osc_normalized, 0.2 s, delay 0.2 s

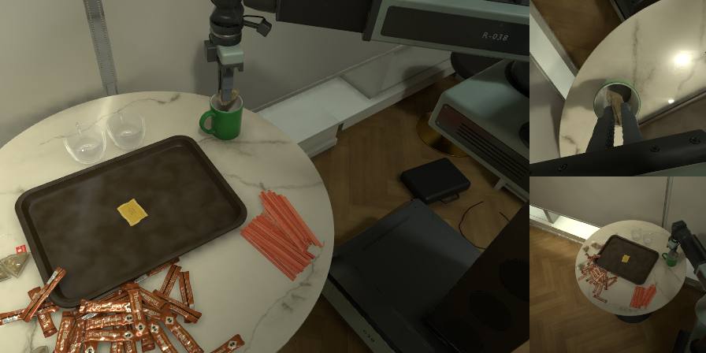R 515 481 123, 0 0 -100, -94 33 0, 13. Camera -171 959 794, 48 -45 -75, -61 -79 8

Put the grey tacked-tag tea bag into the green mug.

[0.000, 0.000, -0.122, 0.000, 0.000, 0.000, 0.77]
